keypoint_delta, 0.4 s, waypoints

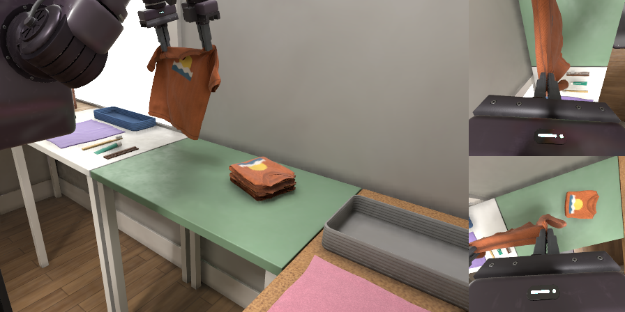R -78 76 1034, 17 97 20, 65 4 -76, 2. L -219 90 1149, 16 97 19, -74 25 -63, 3. Base. Camera 482, 1 38 93, 100 -2 0

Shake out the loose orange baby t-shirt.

R498507497504500495499500502 L497507497503498505497500499 B500500500
